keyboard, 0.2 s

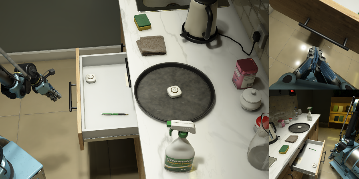R -392 1535 1335, 41 90 16, 37 0 -93, 0. Camera 2198, 1 74 67, 100 -1 0

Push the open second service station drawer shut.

> d17 f12 w2
